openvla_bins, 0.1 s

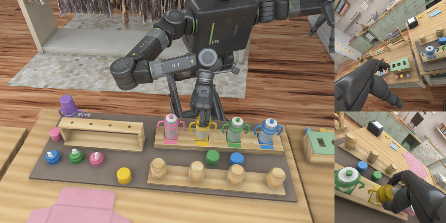R 139 25 975, 1 70 71, -18 70 -69, 46, tips 14 14 124, 24 75 125, 7 76 126, -10 43 56, -22 42 51. L 573 -261 962, 1 70 71, -30 -68 67, 96, tips 15 12 123, 21 -106 124, 4 -106 125, -13 -107 122, -28 -104 102. Base. Camera 855, -1 -70 -71

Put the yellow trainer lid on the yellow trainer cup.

128 128 128 128 140 140 83 127 120 130 129 132 129 128 132 129 128 128 128 128 128 128 128 128 128 128 128 128 255 128 128 128 128 128 128 128 128 128 128 128 128 128 128 128 128 128 128
